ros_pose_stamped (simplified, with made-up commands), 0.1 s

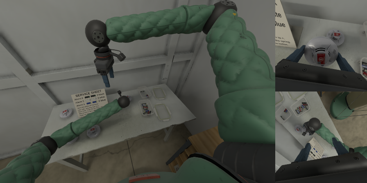R 568 -2 473, 0 0 -100, -94 35 0, 72. L 723 -49 102, 65 4 -76, -4 -99 -9, 99. Base. Head -17 42. Camera 144 -25 758, 70 -22 -68, -29 -96 0
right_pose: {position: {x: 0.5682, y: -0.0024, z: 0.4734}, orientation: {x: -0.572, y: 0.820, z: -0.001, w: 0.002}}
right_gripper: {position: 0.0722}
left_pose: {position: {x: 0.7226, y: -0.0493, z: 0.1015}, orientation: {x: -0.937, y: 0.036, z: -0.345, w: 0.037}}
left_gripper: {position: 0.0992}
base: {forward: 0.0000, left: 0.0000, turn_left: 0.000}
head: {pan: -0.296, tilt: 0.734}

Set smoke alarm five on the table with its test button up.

right_pose: {position: {x: 0.5682, y: -0.0026, z: 0.4734}, orientation: {x: -0.572, y: 0.820, z: -0.001, w: 0.001}}
left_pose: {position: {x: 0.6752, y: -0.0611, z: 0.0808}, orientation: {x: -0.977, y: 0.054, z: -0.204, w: 0.021}}
left_gripper: {position: 0.0894}
head: {pan: -0.294, tilt: 0.733}
